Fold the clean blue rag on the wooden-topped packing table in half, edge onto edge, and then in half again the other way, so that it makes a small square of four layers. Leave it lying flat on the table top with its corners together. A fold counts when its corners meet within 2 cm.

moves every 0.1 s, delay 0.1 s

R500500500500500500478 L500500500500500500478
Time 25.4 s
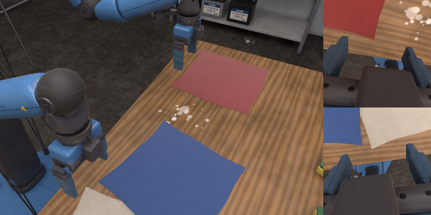C544 R460636337500600500454500411094e390603368 L519636444500600500454500411094e446600467

R502501503498496499500 L498501494500504498500
R506502507494491499500 L496502484501511494500
R510504511491486498500 L494504474502518490500
R514506514488481497500 L493506466503524487500
R515508516487479497500 L493507463503526486500
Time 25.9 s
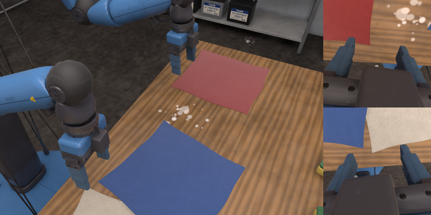C544 R463637340502600492466493406076e390604371 L518637438509600501440506420072e441603465

R515508516486479497500 L492508463503527486500
R515508515486479497500 L493509464503527486500
R515509514487479497500 L494510466503527486500
R514510513487479497500 L494510467502527485500
R513511513486478497500 L494510468502527485500
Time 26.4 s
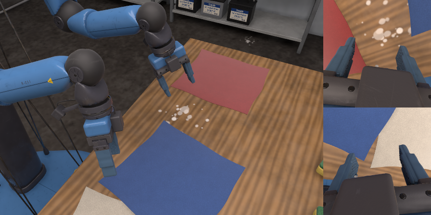C544 R472642349517593468508467406072e386607379 L514643415537593494412533466072e429607462

R512512512486478496500 L494511470503527486500
R512512511487479496500 L495513472503527486500
R512513509487479497500 L496514474502527486500
R511515508487479497500 L497515477502527486500
R509515506487480497500 L499516482502525487500
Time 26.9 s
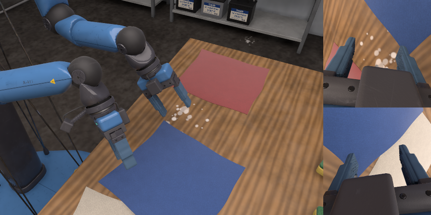C544 R479650355539581457541443429072e378610384 L511649399553581475419558514072e419611465

R507514504489482497500 L500515486502522488500
R504514502491485498500 L500514491502518490500
R503513500492488498500 L501513495501515492500
R502509500495492498500 L501508498500510495500
L501504500500504498500
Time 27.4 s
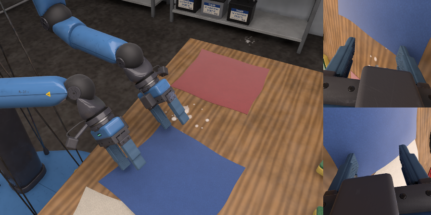C544 R482657357554572456555430454072e371612385 L511657393556572459441570541072e416612468

hold
hold
R500501499 L500500500
R502506496 L502506497
R505511493500499500500 L504511494
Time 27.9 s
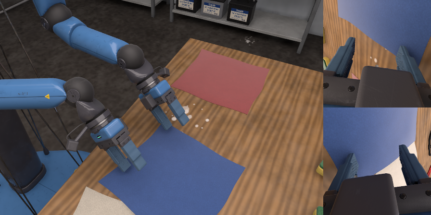C544 R483658357556571456556429456072e370612385 L512658393556571457444571543072e416612468

R505511494 L504511494
R503512496 L503511496
R502512496 L502512498
hold
hold
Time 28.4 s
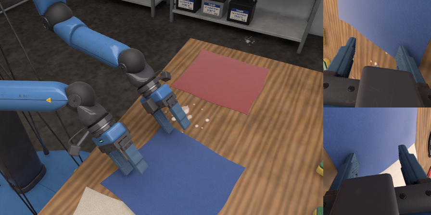C544 R484660355557570457555429457070e373611384 L512660391557570456445572543070e418611466

R497508501 L498507502
R494504505 L494503505
R495503504 L495503504
hold
hold
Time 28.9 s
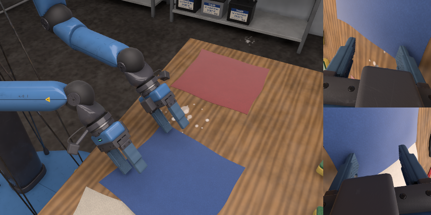C544 R483660356556570457556429457071e370612385 L511660392556571456444571543071e416612468

R498503501
hold
hold
R499503500
R499503502 L498503504500499500500
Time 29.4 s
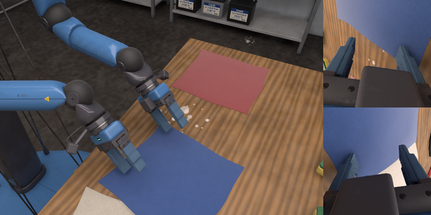C544 R483660356556570457556429457071e370612385 L511660393556570456444571543071e416612468

R497503508500498501500 L494502511500497500500
R494502514500495501500 L489502518501495500500
R491502519500494500500 L484502525501494500500
R488502522501494500500 L479502528500494501500
R485502523501493500500 L477502529500494501500
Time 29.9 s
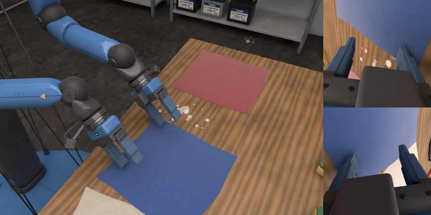C544 R480660363559570461559429461071e366613386 L505660401559570461441571539072e410613473

R482502522500494500500 L475502527500494500500
R480502521500495501500 L473502525500494500500
R479503518500496501500 L473502522501495500500
R478502514500497500500 L475502517
R479502511 L478502513500498501500
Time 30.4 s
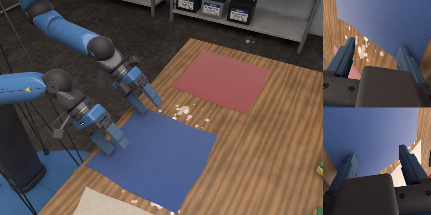C544 R470660374563570467562429467072e355614386 L491660414563570467438571533072e395614485

R482503508 L481502509
R485500505500499501500 L485499506
R489493502 L490493505
R486487499 L490487506
R473487495 L482488511
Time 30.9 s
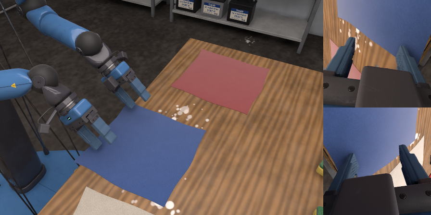C544 R461657377563571468563429468072e346614385 L483657418563571468437571532072e388613492

R463493494 L474493516
R464499494 L474498516
R471504495 L479504513
R480510496 L486510509
R489512498 L494512505
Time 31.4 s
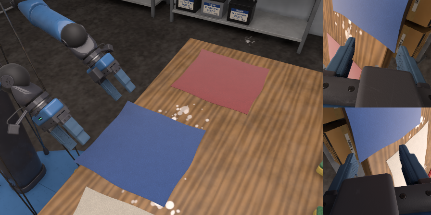C544 R444656374563571468563429468072e329612383 L471656426563571468437571532072e380610502

L498507501
L500502500
R500500500
hold
hold
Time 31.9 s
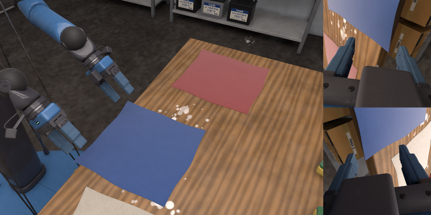C544 R442659373563571468563429468072e326611383 L470659426563571468437571532072e379609504

R501511499 L501511499
R503522498 L503522499
R506524497 L506525498
R508522497 L508523496
R512516494 L512515493
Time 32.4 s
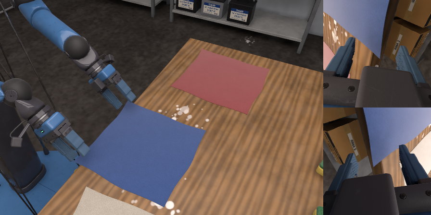C544 R444668372563571468563429468072e328612383 L471668426563571468437571532072e380610502

R516507491 L516507492
R513495493 L513495493
R508485496 L508485496
R504481498 L504481499
R501483500 L501482500
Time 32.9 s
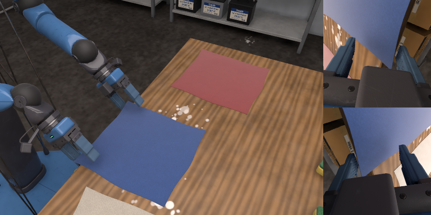C544 R451666369563571468563429468072e334613385 L478667422563571468437571532072e384612496

R499490500 L499489500
R500497500
R501499500
hold
R500500500
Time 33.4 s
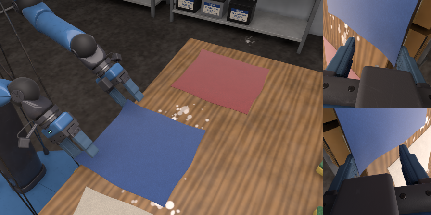C544 R451663369563571468563429468072e334613385 L478663422563571468437571532072e384612496

R499500500500500500460 L500500500500500500460
R499500500500500500460 L500500500500500500460
R500500500500500500460 L500500500500500500460
L500500500500500500460
R500499500500500500460 L500500500500500500460
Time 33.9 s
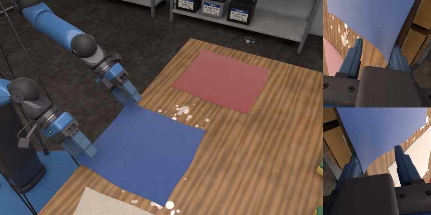C544 R450663369563571468563429468051e334613385 L478663422563571468437570532041e384612496

R500499500500500500460 L500500500500500500467
R500500500500500500468
hold
hold
hold
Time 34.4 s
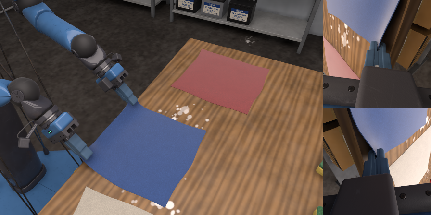C544 R450663369563571468563429468002e334613385 L478663422563571468437571532002e384612496

R500498500 L500498500
R499488501502500502500 L499488501502500502500
R498477501504500506500 L498477501503500506500
R499468500505500510500 L499467500505500510500
R502463499506500513500 L501462499507500513500
R504466498506500513500 L505466498507500513500
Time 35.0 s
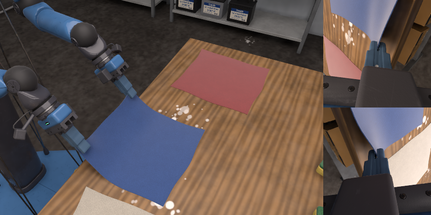C544 R450653369557577471569436465002e337614386 L477653423556577471431563535002e386612494

R507473497506500512500 L507473497506500511500
R507479496505500510500 L507479496505500509500
R505484497504500507500 L506484497504500507500
R502492499502500504500 L503491499502500504500
R500497500
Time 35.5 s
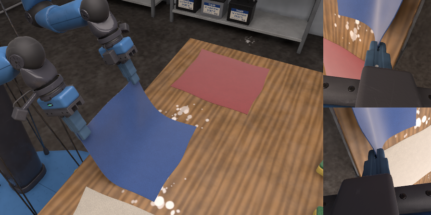C544 R453639368540589480580455459002e354614385 L480639421540589479421545541002e399614482

L499499500
hold
hold
hold
R506500497502501504500 L506501497502499504500
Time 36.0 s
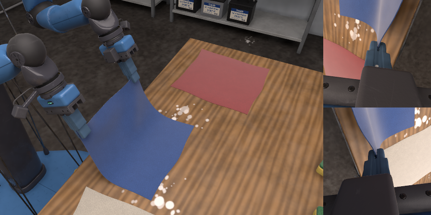C544 R453638368539590480580456459002e355614385 L480639421539590480420544541002e400614481

R512499494504501509500 L511501494505499509500
R518499490506500512500 L517502490507500513500
R523500487508500515500 L522503488507500515500
R525501486508500516500 L525504487508500516500
R526503485508499515500 L525506486508500516500
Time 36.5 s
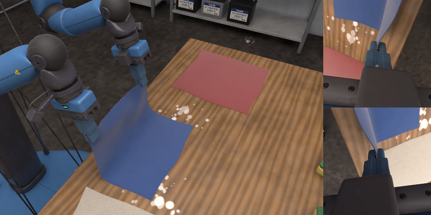C544 R460638364523597488586475456002e374611382 L487640417523597488414526544002e415612469

R529508483507500514500 L527509484508500515500
R531514482506500512500 L530513482507500513500
R529520483505500509500 L530517483505500511500
R527525484504500506500 L527521485504500509500
R524527487502500504500 L523524487503500506500
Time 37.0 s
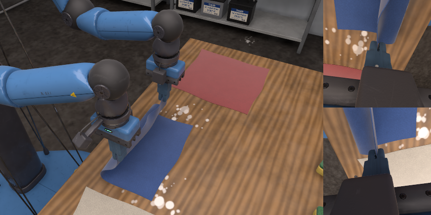C544 R475644355499600500589501455002e401597373 L502645409497600502411497545002e441599452

R519527490501500503500 L519525489503500504500
R514524493501500502500 L514523492502500503500
R510521494 L510520495501500503500
R506515497 L505514497
hold
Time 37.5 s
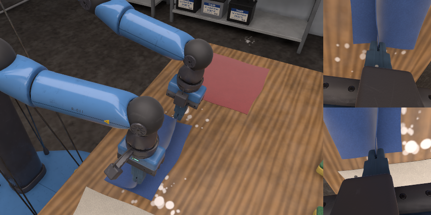C544 R486659349490599505589511455002e417581367 L513659403484598508412483545002e458581441

hold
L499500501
hold
hold
hold
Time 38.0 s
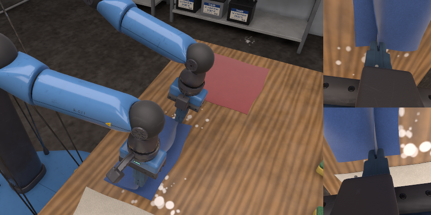C544 R487661349491600505589510455002e418580367 L514661402485599507412483545002e459579441

R500500500500500501540 L500500500501500500540
R500500500500500501540 L499500500501500500540
R500499500500500500540 L499499500500500500540
R499499500500500500540 L499500501500500500540
R499499500500500500540 L499500501500500500540
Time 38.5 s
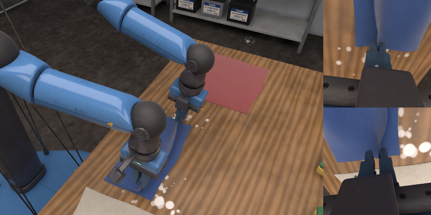C544 R487661349491599505589511455020e419579366 L514661402485599508412483545002e459579440

R500500500500500500538 L500499500500500500540
L500499500500500500540
L500500500500500500531
hold
R499499500 L500499500
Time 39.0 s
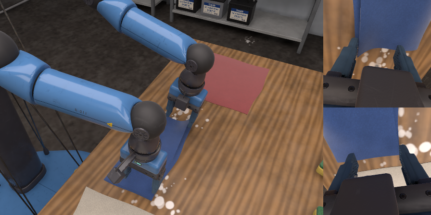C544 R487661349490599505589511455072e419579366 L514661402485599508412483545070e459579440

R499498500 L500498500
R499492500500500499500 L501489498500498500500
R499483500499500498500 L501479496500496500500
R494479500498500497500 L498477492500492498500
R488478500497500495500 L493480489500487497500
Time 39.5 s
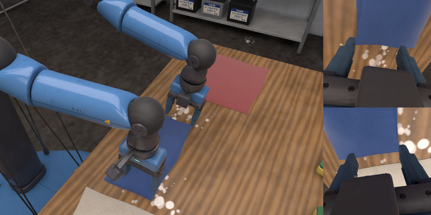C544 R487658348492600504589510455072e416583367 L514657402485599508411483543072e459580441

R484479500497500493500 L489483488499484497500
R481481501496500491500 L486488486499481496500
R478485501495500490500 L483495485500479495500
R476488502495500490500 L482501485500478495500
R473489502494500488500 L483504486500478495500
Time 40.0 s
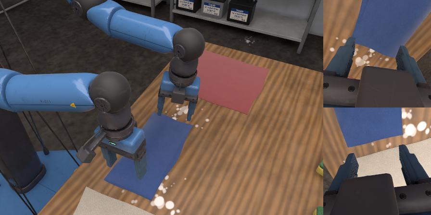C544 R478646349507600497589492455072e398599372 L508648394491600503401491511072e450588442

R467491502492500486500 L484508487499480495500
R462492502491500484500 L486511488499483496500
R461493502491500483500 L489514491500487497500
R462494503492500483500 L492515494500491498500
R466496502492500485500 L495515497500494499500
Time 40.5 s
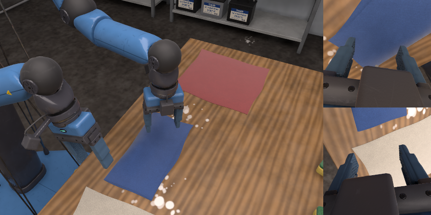C544 R460641350534592483582462458072e367613381 L500654387499600500403499476072e442593441

R471498501493501487500 L498513498499497499500
R477499502495500489500 L500511499499499500500
R484499502496500492500 L500508500500499500500
R492500500 L500504499
R498500500
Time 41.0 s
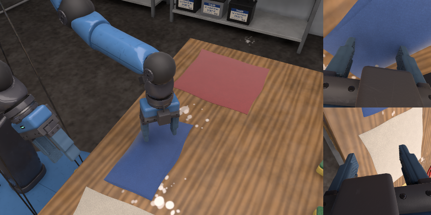C544 R445639351553580473571440463072e339614389 L499660386500600500405500470072e441594441

hold
hold
L502509502
L503517502
L502516501
